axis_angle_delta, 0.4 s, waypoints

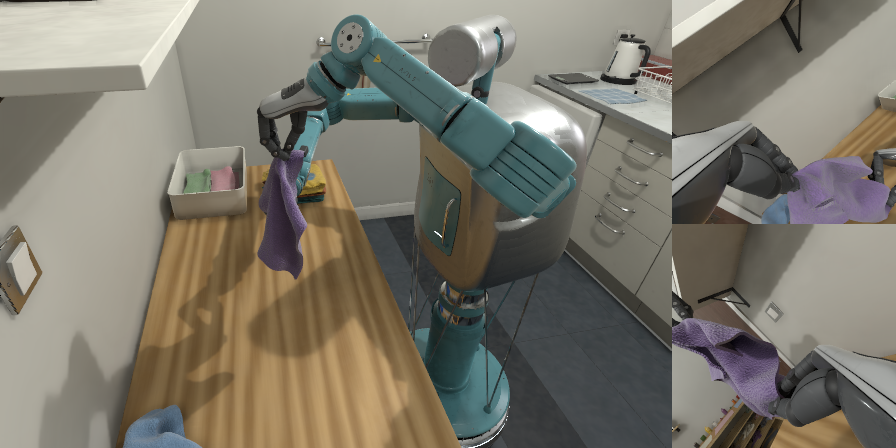R 521 43 272, -27 96 -4, 96 27 0, 0, tips 16 38 124, 22 49 125, 4 45 124. L 540 148 471, 11 -15 -98, -98 13 -13, 0, tips 15 -38 125, 22 -51 126, 5 -40 121. Base. Camera 604 815 772, -20 -80 -56, -97 24 0

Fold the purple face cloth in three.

right position: 0.1 -1.9 1.9; rotation: -0.95 -0.28 -0.15 15.8; gripper: 0.0; thumb: 0.5 3.9 -2.2; index: -0.5 -2.9 -1.7; middle: 0.2 -1.0 -0.6
left position: -0.1 1.7 -2.1; rotation: -0.95 0.07 0.31 6.0; thumb: 0.6 -4.3 -2.4; index: -0.5 3.0 -1.7; middle: 0.0 0.4 -0.3
